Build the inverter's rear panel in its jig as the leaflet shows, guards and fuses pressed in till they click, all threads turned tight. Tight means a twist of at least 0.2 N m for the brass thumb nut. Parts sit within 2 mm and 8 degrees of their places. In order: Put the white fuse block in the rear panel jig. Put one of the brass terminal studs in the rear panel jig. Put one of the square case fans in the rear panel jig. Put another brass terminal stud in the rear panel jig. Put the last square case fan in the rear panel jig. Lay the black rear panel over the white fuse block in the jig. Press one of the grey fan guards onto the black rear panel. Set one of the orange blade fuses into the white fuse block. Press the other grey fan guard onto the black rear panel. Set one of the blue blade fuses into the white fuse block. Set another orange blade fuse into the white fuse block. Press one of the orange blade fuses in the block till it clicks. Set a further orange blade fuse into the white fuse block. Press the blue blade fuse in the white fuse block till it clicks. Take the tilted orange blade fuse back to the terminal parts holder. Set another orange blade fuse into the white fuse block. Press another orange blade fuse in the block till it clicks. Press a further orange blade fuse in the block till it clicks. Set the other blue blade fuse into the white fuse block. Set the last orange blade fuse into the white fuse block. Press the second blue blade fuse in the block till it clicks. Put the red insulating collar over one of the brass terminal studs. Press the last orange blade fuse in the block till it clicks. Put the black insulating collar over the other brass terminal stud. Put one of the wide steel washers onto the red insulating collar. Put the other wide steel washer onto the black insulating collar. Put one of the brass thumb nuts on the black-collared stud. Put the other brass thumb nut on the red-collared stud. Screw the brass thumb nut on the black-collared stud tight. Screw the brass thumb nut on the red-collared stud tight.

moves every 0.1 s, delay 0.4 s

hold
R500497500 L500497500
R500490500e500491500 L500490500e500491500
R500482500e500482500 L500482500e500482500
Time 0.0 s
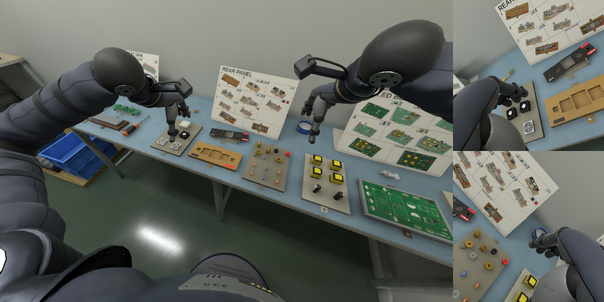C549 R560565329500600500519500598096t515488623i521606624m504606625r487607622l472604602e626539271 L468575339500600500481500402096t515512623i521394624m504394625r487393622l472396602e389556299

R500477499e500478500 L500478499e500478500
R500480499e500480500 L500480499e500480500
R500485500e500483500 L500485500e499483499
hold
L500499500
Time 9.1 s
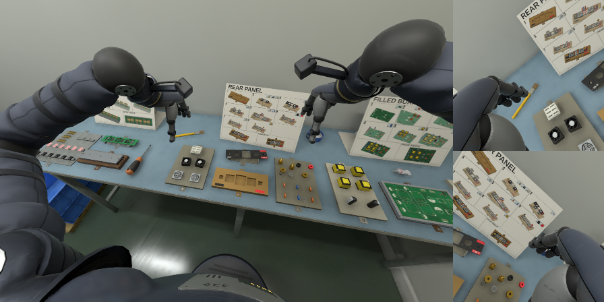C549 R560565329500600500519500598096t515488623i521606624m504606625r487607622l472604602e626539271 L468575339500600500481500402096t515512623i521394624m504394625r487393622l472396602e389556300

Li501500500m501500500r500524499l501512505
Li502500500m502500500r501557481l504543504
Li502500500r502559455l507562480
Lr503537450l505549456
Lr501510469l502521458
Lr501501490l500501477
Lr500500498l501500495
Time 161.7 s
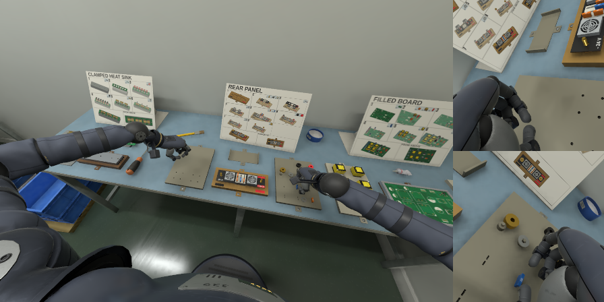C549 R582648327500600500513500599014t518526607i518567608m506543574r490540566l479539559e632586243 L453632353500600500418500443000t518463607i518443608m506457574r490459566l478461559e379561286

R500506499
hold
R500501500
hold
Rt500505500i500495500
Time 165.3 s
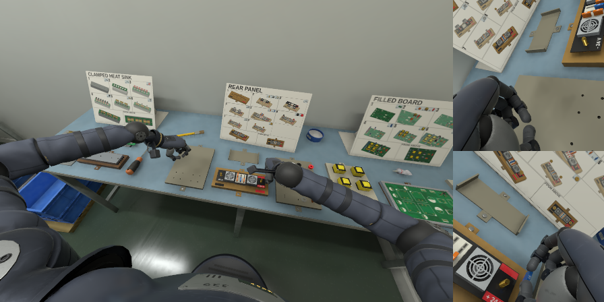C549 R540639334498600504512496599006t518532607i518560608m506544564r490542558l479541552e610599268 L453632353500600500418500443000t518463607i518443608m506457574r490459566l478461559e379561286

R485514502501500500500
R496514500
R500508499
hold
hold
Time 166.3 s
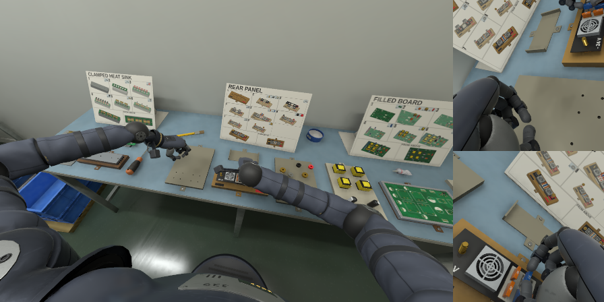C549 R520644338497600506512494599006t518532607i518560608m506544564r490542558l479541552e592604276 L453632353500600500418500443000t518463607i518443608m506457574r490459566l478461559e379561286

R501502501
R501503501500499500500
R501502500
R501501499
R500501498499500500500
R501501500494500500500
R501502502490500501500
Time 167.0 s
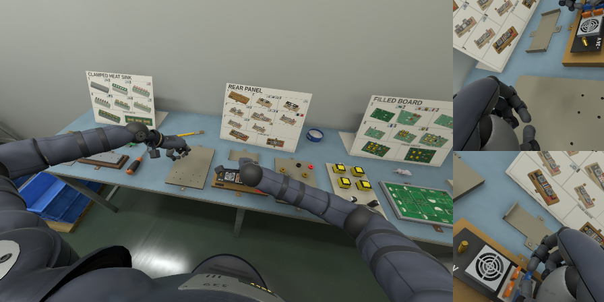C549 R520644338497600506511494599006t518532607i518560608m506544564r490542558l479541552e593604276 L453632353500600500418500443000t518463607i518443608m506457574r490459566l478461559e379561286

R500502503491500501500
R500502502495500501500
hold
hold
hold
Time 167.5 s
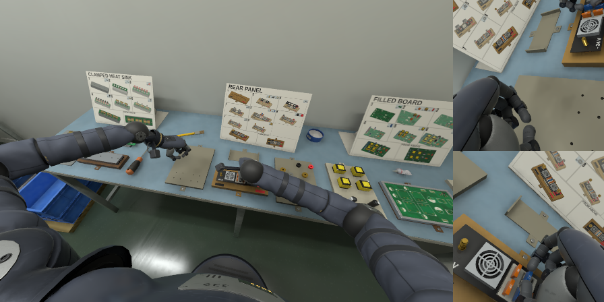C549 R521645338496600495511505599006t518532606i518560608m506544564r490542558l479541552e592603278 L453632353500600500418500443000t518463607i518443608m506457574r490459566l478461559e379561286

R501502500499500500500t499505498i501492497r500501500
R501502500498500500500t500508496i502490495r500501499
R500503500498499500500m500500499
R500505500l500501499
R501506500499500500500r500501499
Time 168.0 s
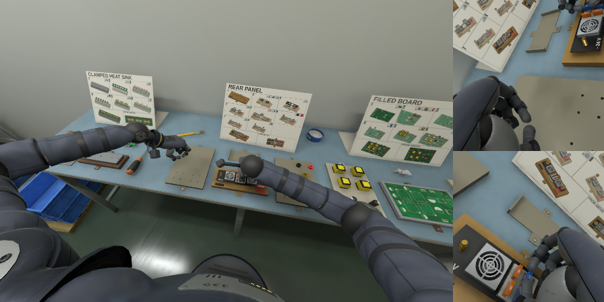C549 R520645338495600494511507599005t518532606i518560608m506544564r490542558l479541552e592603278 L453632353500600500418500443000t518463607i518443608m506457574r490459566l478461559e379561286

R501507500
hold
R501506500499500500500
R502503500
R502501500
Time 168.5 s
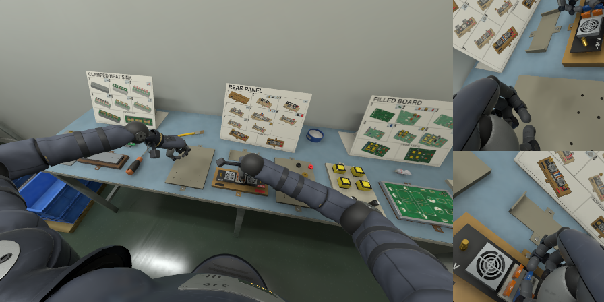C549 R520645339495600491510509599006t519532606i519560608m506544563r490543557l478542551e591603279 L453632353500600500418500443000t518463607i518443608m506457574r490459566l478461559e380561286

hold
R501501500
hold
hold
R501500500t499507497i501491496m500501499r500500499
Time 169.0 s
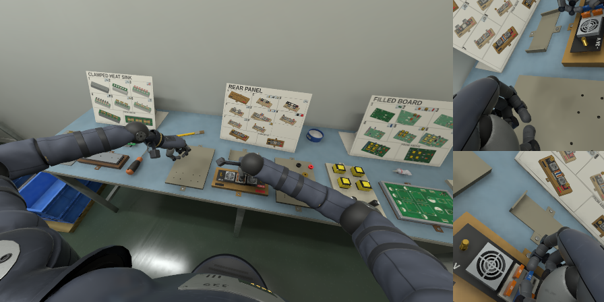C549 R520645338495599491510510599006t519532607i519560608m506544563r490543556l478542551e591603278 L453632353500600500418500443000t518463607i518443608m506457574r490459566l478461559e380561286

Rt499506497i501492496
R501499500t499505498i501493497
R501498500t499504498
hold
Ri500494497
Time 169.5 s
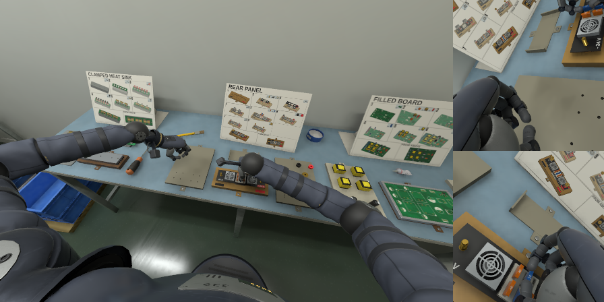C549 R520645338495599491510510599006t518532607i519560608m506545563r490543556l478542551e591603278 L453632353500600500418500443000t518463607i518443608m506457574r490459566l478461559e379561286

Rt499503498
Rt500503498m500500501
Rt500505497r500500501
R500501500t500509495i502490494m500499502l500499501
R500502499t501512494i503487493m500499501
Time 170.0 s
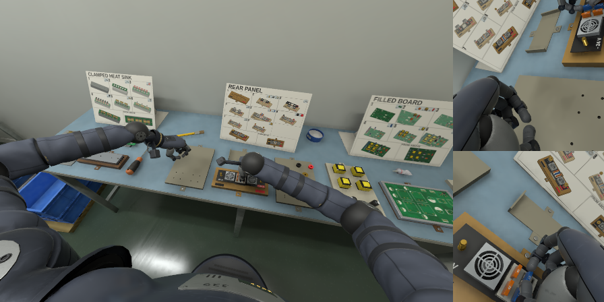C549 R521645338495599491510510599006t518532607i518560608m506545562r490543556l478542551e591603278 L453632353500600500418500443000t518463607i518443608m506457574r490459566l478461559e379561286

R500503499
R500504499m500500499r500500499l500501499
R500505500
R500506500
R500507499
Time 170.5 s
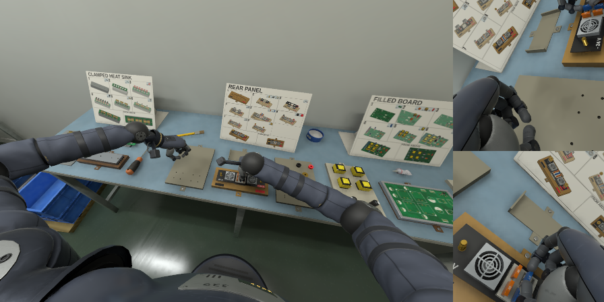C549 R521645338495599491510510599006t518532607i520560608m506544564r490543557l478541552e591603278 L453632353500600500418500443000t518463607i518443608m506457574r490459566l478461559e379561286

R501508499
hold
R501507499499500499500
R501504499e501497502
R501502499
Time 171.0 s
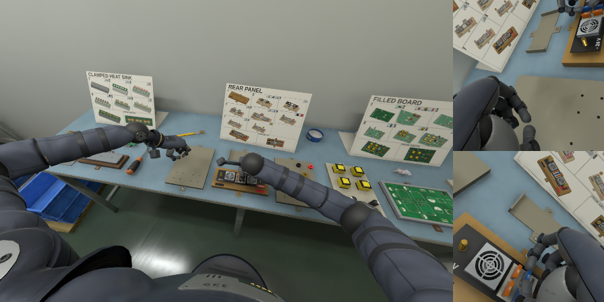C549 R520645339495599491510509599005t519532607i521560608m506545563r490543556l478542551e591603278 L453632353500600500418500443000t518463607i518443608m506457574r490459566l478461559e380561286

R501501499
hold
hold
R500501499t500510495i499488493
R500500499t501508496i499490494m500501499
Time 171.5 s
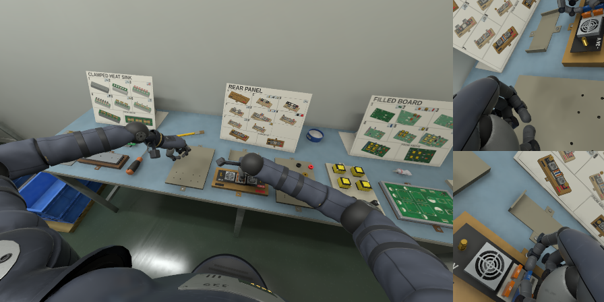C549 R521645338495599491511510599005t519532607i521560608m506545563r490543556l478542551e592602279 L453632353500600500418500443000t518463607i518443608m506457574r490459566l478461559e380561286

R500499500t501507496i500491495
R500498500t501506497i501493496
Rt500505497
Ri500494497
Rt500504498
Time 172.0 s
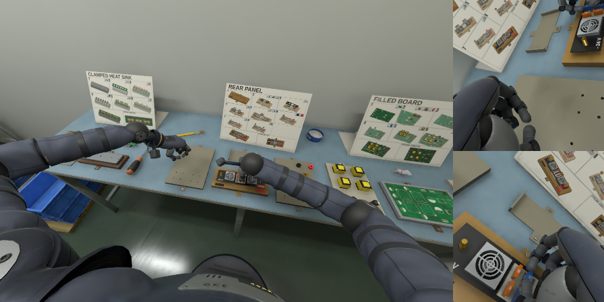C549 R521645338495599490510510599006t519532607i519560608m506545563r490543556l478542551e592602279 L453632353500600500418500443000t518463607i518443608m506457574r490459566l478461559e380561286

hold
Rt500505497m500499501
R501501500499500500500t501508495i502491495l501499501
R501502501498500501500t501510495i502490494
R501503501497500501500i502489494l501500500
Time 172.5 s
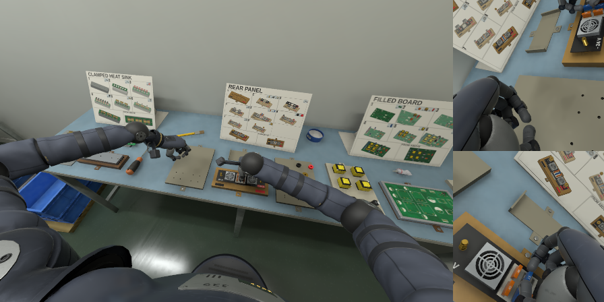C549 R520645338495599490510510599006t519531607i518560608m506546562r490543556l478542551e591602279 L453632353500600500418500443000t518463607i518443608m506457574r490459566l478461559e379561286

R501503501496500501500t500510495
R501504501495500500500
R501505501496500500500
R501506500497501500500
R501506500
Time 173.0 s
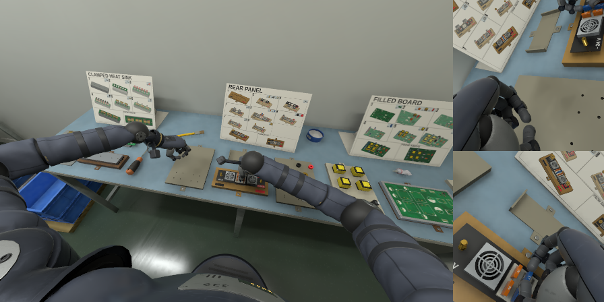C549 R521645338494599486510514598006t519531607i518560608m506545563r490543556l478542551e591602280 L453632353500600500418500443000t518463607i518443608m506457574r490459566l478461559e379561286

R501506499499500500500
hold
R501503499
R501501499
R501500499
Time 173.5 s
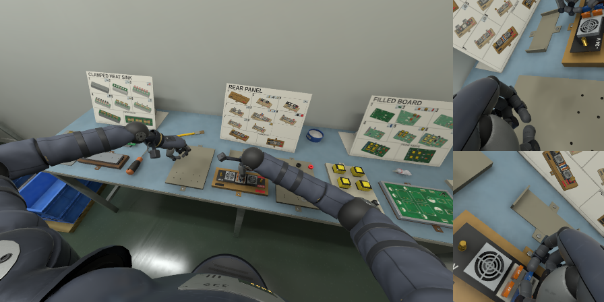C549 R521646339494598483510518598006t519531607i518560608m506545563r490543556l478542551e590602280 L453632353500600500418500443000t518463607i518443608m506457574r490459566l478461559e380561286

hold
hold
R500500499501500500500t500508496i502491495m500501499
R500499499502500500500t500506497i502492496
R500498499503500499500t499505497i501493496
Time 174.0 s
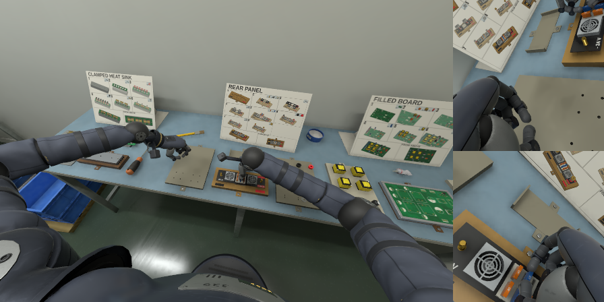C549 R521646338494598482510519598006t519532607i518560608m506545563r490543556l478542551e590601280 L453633353500600500418500443000t518463607i518443608m506457574r490459566l478461559e380561286

R499497499504500499500i501493497
R499495499504500500500t499504498i501494497
R500494499503500500500
R500493500
R500494501t500503498i501495497
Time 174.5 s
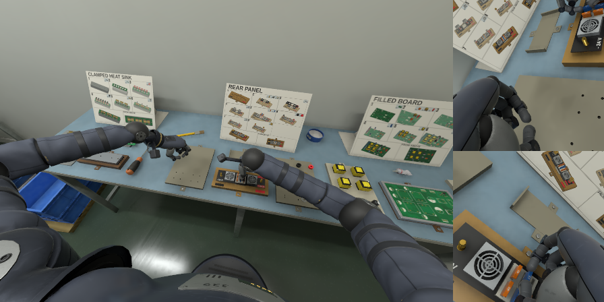C549 R521645338495599486510514598006t519531607i518560608m506545562r490543556l478542551e591602280 L453632353500600500418500443000t518463607i518443608m506457574r490459566l478461559e379561286

R500496500m500499501
hold
R500500500
R500500500
R501498500m500500501r500500501l500500501 L502500500500501500500
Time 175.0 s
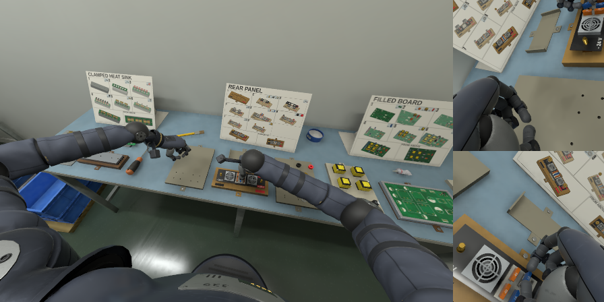C549 R521642338495599489511512599006t518531607i519560608m506545562r490543556l478542551e591601280 L453632353500600500418500443000t518463607i518443608m506457574r490459566l478461559e379561286

R504491499 L512498498500504500500
R509485498 L525497497500508500500
R524486495 L539498496500513500500e516503523
R539490492 L549500495500516500500
R550494490e542489477 L555502494500518501500
R554496489 L557504493500518500500
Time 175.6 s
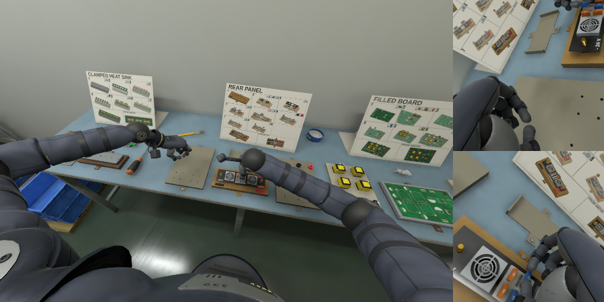C549 R523639338495599489511512599006t518531607i519560608m506545564r490543557l478542552e593600280 L458632352500600500415500448000t518463607i518443608m506457574r490459566l478461559e382562289

R555498489 L557506493500518500500
R554500489 L556507493500518500500
R551500490 L556507493500519500500
R547502490 L555508494500518499500e547511526
R537504492 L553510494500517499500
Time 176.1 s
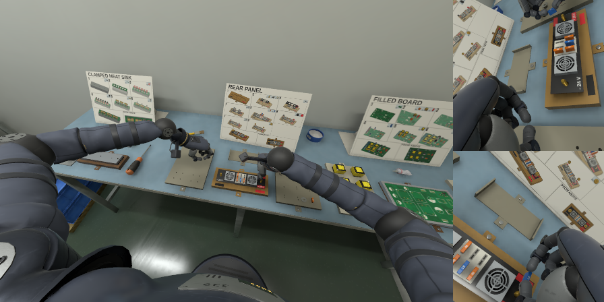C549 R547636333495599489510512599006t518531607i519560608m506545564r490543557l478542552e613595267 L486634349500600500403500478000t518463607i518443608m506457574r490459566l478461559e397566306

R526506495 L548511495501516500500
R513504498 L536513495500512500500
L524512497500508499500
L511508499
R499500499 L503503500501501500500
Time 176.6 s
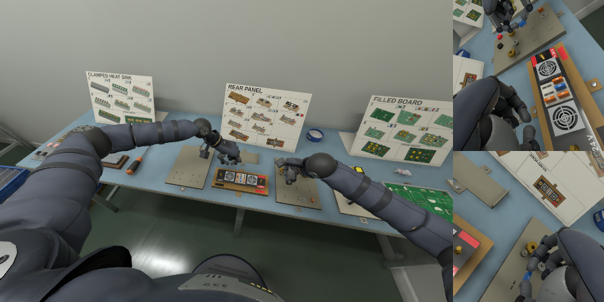C549 R569637328495599489510512599006t518531607i519560608m506545564r490543557l478542552e627589252 L515639346499600500401499511000t518463607i518443608m506457574r490459566l478461559e422573318

hold
L500499499500500500500
hold
L499500500
L499501500
